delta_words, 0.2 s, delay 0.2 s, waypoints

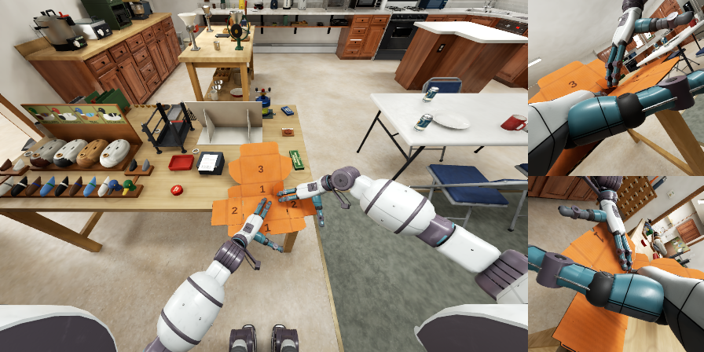R 183 716 465, -1 94 35, -100 0 -2, 119, tips 154 11 55, 35 164 133, 4 170 142. L -24 791 358, 16 90 41, -34 44 -83, 119, tips 154 -11 55, 37 -174 124, 8 -182 132. Base. Head 0 50. Camera 1534, 0 76 64, 100 0 0

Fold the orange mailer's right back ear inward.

R right 20 near 10 tipaway 0t500500500i500500500m506504496 L down 10 near 3 tipnear 3 tipleft 1t500500500i499500500m501521516 B500500500
